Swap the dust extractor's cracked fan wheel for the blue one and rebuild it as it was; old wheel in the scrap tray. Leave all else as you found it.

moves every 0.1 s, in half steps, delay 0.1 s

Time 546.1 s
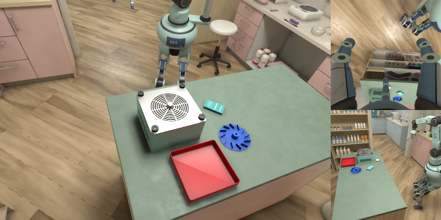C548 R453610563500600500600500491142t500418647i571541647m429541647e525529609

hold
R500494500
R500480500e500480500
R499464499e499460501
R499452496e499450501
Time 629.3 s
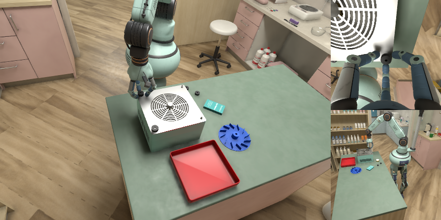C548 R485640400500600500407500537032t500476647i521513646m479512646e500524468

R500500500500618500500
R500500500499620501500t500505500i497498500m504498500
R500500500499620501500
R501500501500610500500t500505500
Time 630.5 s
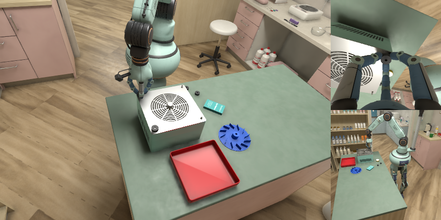C548 R485640400500600500466500594020t500483646i515510645m485509646e500524468

R500500500500380500500t500513494i486490492
R500498500500380500500
R500498500500378500500
R500500500500380500500
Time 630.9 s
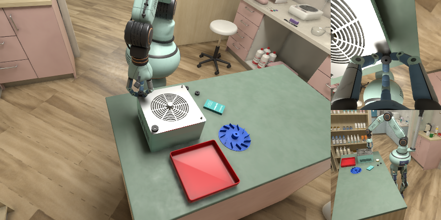C548 R485640400500600500405500532019t500483646i515510645m485509646e500524468

R500500500500380500500
R500498500500380500500
R501498499501380501500
R501500499501380501500
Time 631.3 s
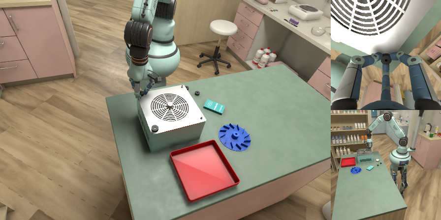C548 R485640400500600500416500445019t500483646i515510645m485509646e500524468

R500500500500382500500
R500498500500382500500i488489493
R503498500500380500500
R503500500501380499500
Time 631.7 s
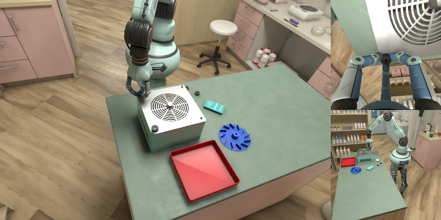C548 R485640400500600500501500400019t500483646i515510645m484509646e500524468

R501500501501382499500
R501498501500380500500
R501500501500380500500
R501500501500378500500
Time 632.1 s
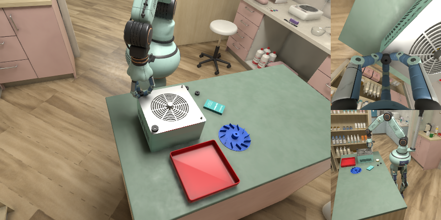C548 R485640400500600500571500429019t500483646i515510645m485509646e500524468

R501498501500378500500i488488493m517492491
R501500501501378501500
R501500501501382501500
R501500501500380500500
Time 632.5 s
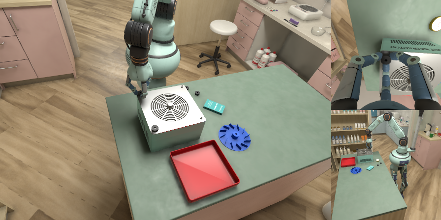C548 R485640400500600500599500512019t500483646i515509646m485509646e500524468

R500500503500380500500t500510496i491492495m512494494
R500500503500380500500t500503498i496497498m504498498
R500500503500396500500t500499500i501501500m499500500
R499500501500478500500t500497500i503502500m497502500
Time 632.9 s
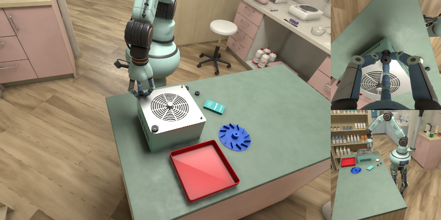C548 R485640400500600500557500582021t500481647i516510646m484509646e500524468

R500500500500568500500t500496500i504502500m496503500
R500500500500612500500i504502500
R500500500500618500500i502501500
R500500500500622500500t500498500
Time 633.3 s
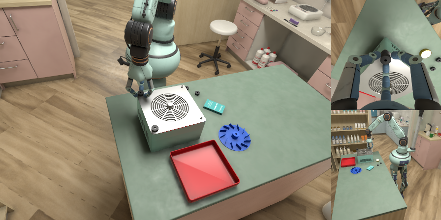C548 R485640400500600500595500530030t500477647i520512646m480512646e500524468

R500500500500622500500i501500500m499500500
R500500500500620500500i501500501m499500500
R500500500500622500500
R500500500500622500500
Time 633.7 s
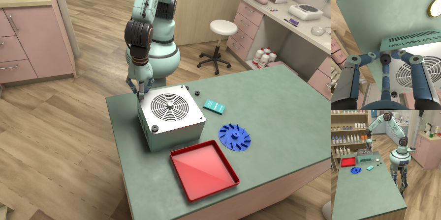C548 R485640400500600500583500444032t500476647i521512647m480512646e500524468

R500500500500622500500i501500500
R500500500500620500500
R500500500499620499500
R500500500499618499500
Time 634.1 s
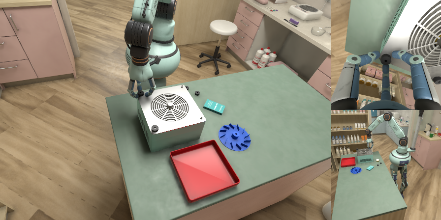C548 R485640400500600500508500400032t500476647i521512647m479512646e500524468

R500500500500622500500
R500500500500620500500
R500500500500620500500
R500500500500622500500
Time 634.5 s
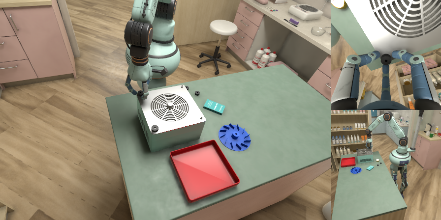C548 R485640400500600500427500431032t500476647i521512647m479512646e500524468

R500500500500622500500
R500500500500622500500
R500500500500620500500
R500500500499620501500
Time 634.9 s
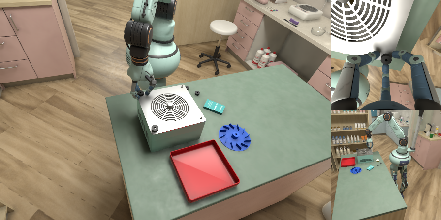C548 R485640400500600500403500526032t500476647i521512647m479512646e500524468

R500500500499620501500
R500500500500620500500
R500500500500620500500t500505500i496498500m504498500
R500500500500620500500
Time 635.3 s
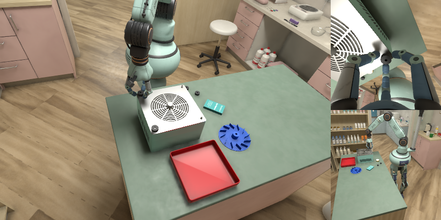C548 R485640400500600500450500586031t500477647i521512647m480512646e500524468

R500500500500612500500t500505500i496498500m504498500
R500500500500572500500t500505500i495497500m504498500
R500500500500526500500t500501500m504498500
Ri495497500m504497500
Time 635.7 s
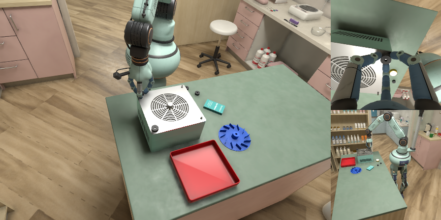C548 R485640400500600500502500600022t500480647i517509647m484510647e500524468

Rt500505498i496498498m503497498
Rt500510496i490494495m509494495
Rt500515493i484491490m515491491
R500500500500472500500t500515493i484491490m516491491
R500500500500426500500
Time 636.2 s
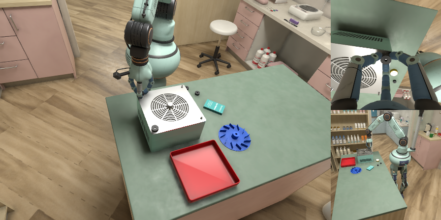C548 R485640400500600500494500600019t500482647i515509646m485508646e500524468

R500498500500392500500i485490491
R500498500500380500500m516493491
R500498500500380500500
R500498500500380500500
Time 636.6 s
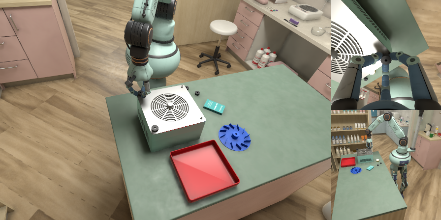C548 R485640400500600500415500552019t500483646i515510646m485508646e500524468

R500498500500382500500
R500498500500380500500t500513494i486488491
R500498500500380500500
R500498500500380500500
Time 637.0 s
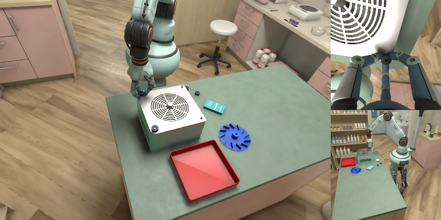C548 R485640400500600500403500477019t500483646i515510646m485508646e500524468

R500498500500380500500
R500498500500378500500m517493491
R503498500500378500500
R503498500500380500500
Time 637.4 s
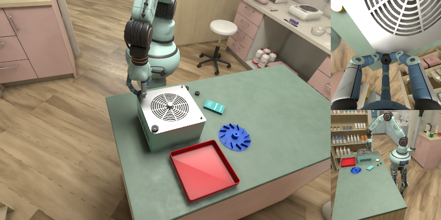C548 R485640400500600500458500409019t500483646i515509646m485508646e500524468

R503498500501382501500
R503498500501378501500
R503498500501380499500
R501498501501380499500
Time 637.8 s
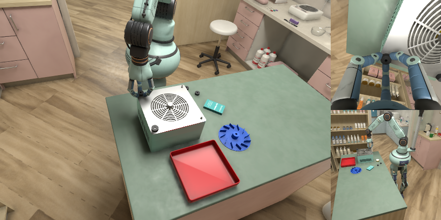C548 R485640400500600500543500410019t500483646i515509646m485508646e500524468

R501500501500378500500
R501498501500380500500
R503498503500380500500
R503500503500378500500i486488491m517494491
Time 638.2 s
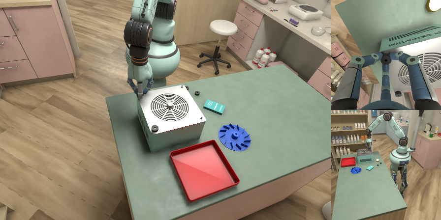C548 R485640400500600500598500478019t500483646i515509646m485508646e500524468

R501498501500380500500
R501498501501380501500
R501500501501380501500t500507497i492494496m509497496
R500498503500382500500t500499500i499500500m500499500
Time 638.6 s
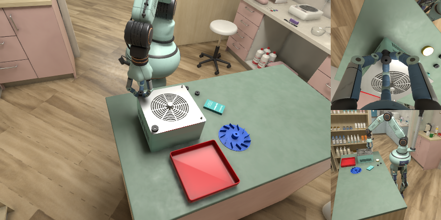C548 R485640400500600500578500563019t500482647i516509646m485509646e500524468

R500498503500434500500t500498500i501501500m498501500
R500500503500528500500t500496500i503502500m496502500
R500500500500594500500t500495500i505503500m496503500
R500500500500618500500t500495499m496503500
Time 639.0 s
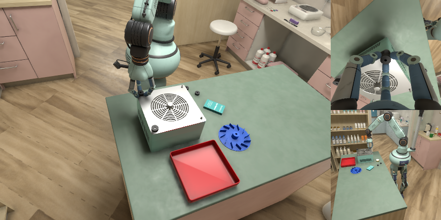C548 R485639400500600500581500559027t500478647i518511647m482510646e500524468

R500500500500620500500i503501500
R500500500500622500500t500499500
R500500500500620500500
R500500500500618500500
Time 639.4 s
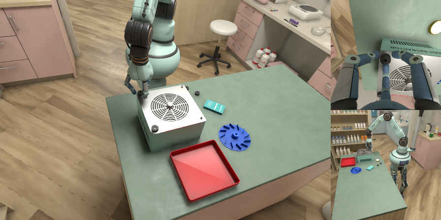C548 R485639400500600500593500463033t500475647i521512647m479512646e500524468

R500500500500620500500
R500500500500618500500
R500500500500622500500
R500500500500620500500
